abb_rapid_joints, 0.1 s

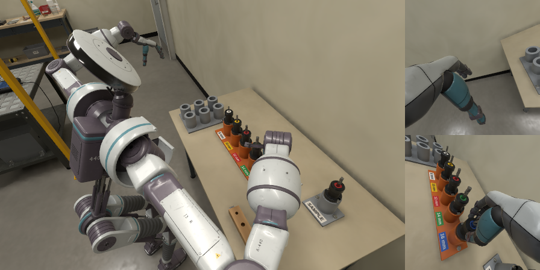R joints 140 99 -108 130 85 -56 5, 531 -419 163, -1 0 -100, 89 45 0, 40, tips 20 26 153, 34 86 155, 8 87 154. L joints 97 96 -48 110 89 -70 16, 603 587 330, 0 0 -100, -100 0 0, 119, tips 22 14 152, 30 -130 154, 6 -130 154. Torso joints 385. Camera -47 -740 916, 44 59 -68, 74 -66 -10
T_ROB_R: MoveAbsJ [139.6,99.5,-108.0,130.3,84.9,-55.6,5.3], vmax, fine, tool0;
T_ROB_R: g_MoveTo 39.7;
T_ROB_R: Set_thumb [20.2,26.2,153.0];
T_ROB_R: Set_index [34.4,85.7,154.9];
T_ROB_R: Set_middle [8.3,87.0,154.3];
T_ROB_L: MoveAbsJ [97.0,96.0,-48.2,109.8,88.5,-70.3,16.3], vmax, fine, tool0;
T_ROB_L: g_MoveTo 119.0;
T_ROB_L: Set_thumb [21.6,13.5,151.9];
T_ROB_L: Set_index [29.9,-129.7,153.6];
T_ROB_L: Set_middle [5.8,-130.2,154.5];
Set_torso [384.8];

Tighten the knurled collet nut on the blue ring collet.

T_ROB_R: MoveAbsJ [141.9,99.7,-110.8,135.5,68.0,-60.4,33.2], vmax, fine, tool0;
T_ROB_R: g_MoveTo 25.0;
T_ROB_R: Set_thumb [25.4,56.1,144.9];
T_ROB_R: Set_index [31.8,68.9,150.5];
T_ROB_R: Set_middle [8.0,71.1,148.9];
T_ROB_L: MoveAbsJ [96.8,96.0,-48.4,109.9,88.5,-70.1,16.3], vmax, fine, tool0;
Set_torso [386.9];
